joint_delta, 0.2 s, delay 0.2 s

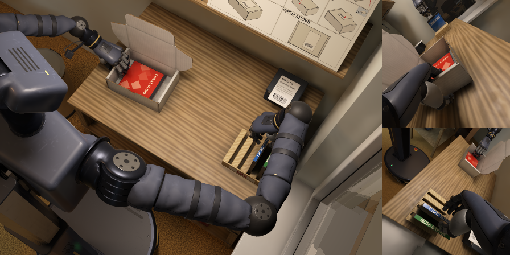R joints 57 72 -60 84 101 -85 -85, 465 -454 966, 1 -27 -96, -5 96 -27, 28, tips 15 26 124, 21 68 125, 4 68 125, -13 69 122, -28 71 109. L joints 54 47 -86 79 126 -43 -85, 493 158 807, 1 -21 -98, -8 97 -21, 24, tips 15 -28 124, 20 -66 125, 4 -66 126, -12 -66 121, -28 -69 109. Torso joints 760. Base. Camera -125 -498 2228, 37 19 -91, 52 -85 3

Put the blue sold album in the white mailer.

R475485491487485530486491t500504500i500495500m500495500r500494500l500494500 L506505500508497498509501t500500500i500500500m500500500r500500500 B500500500
